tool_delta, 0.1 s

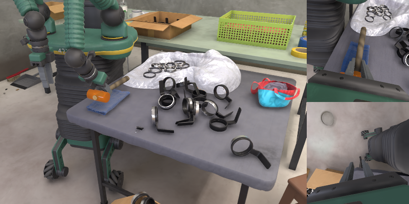R -454 478 1031, 0 100 0, 15 0 99, 30. L -211 528 1047, 27 79 54, 90 -1 -44, 21. Base. Camera 1211, 0 49 87, 100 1 0

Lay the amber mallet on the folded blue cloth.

R500500500500500500500 L499497501501500500479 B500500500
